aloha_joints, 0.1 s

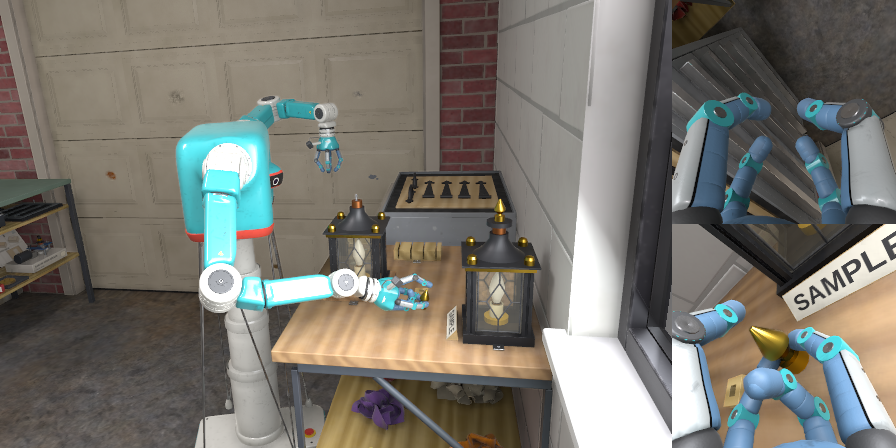R joints -9 44 -7 105 -165 19 32, 483 -443 45, 94 6 -35, -35 4 -94, 15, tips 0 -46 123, 13 0 125, 0 -17 79, -13 0 125. L joints 66 94 -57 128 -78 88 -139, 340 370 236, 0 1 -100, -98 17 0, 33, tips 0 23 123, 23 0 123, 0 -23 123, -23 0 123. Torso joints 524. Base. Camera 170 -1642 645, 9 95 -30, 99 -11 -6
[1.150, 1.638, -0.996, 2.230, -1.364, 1.533, -2.434, 0.26, 0.000, 0.023, 0.123, 0.023, 0.000, 0.123, 0.000, -0.023, 0.123, -0.023, 0.000, 0.123, -0.165, 0.776, -0.120, 1.837, -2.877, 0.338, 0.565, 0.12, 0.000, -0.046, 0.123, 0.013, 0.000, 0.125, 0.000, -0.017, 0.079, -0.013, 0.000, 0.125, 0.524, 0.000, 0.000, 0.000]

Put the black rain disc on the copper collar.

[1.150, 1.638, -0.997, 2.230, -1.365, 1.533, -2.434, 0.26, 0.000, 0.023, 0.123, 0.023, 0.000, 0.123, 0.000, -0.023, 0.123, -0.024, 0.000, 0.123, -0.175, 0.745, -0.107, 1.826, -2.878, 0.305, 0.483, 0.12, 0.000, -0.047, 0.123, 0.008, 0.000, 0.123, 0.000, -0.018, 0.079, -0.008, 0.000, 0.123, 0.524, 0.000, 0.000, 0.000]
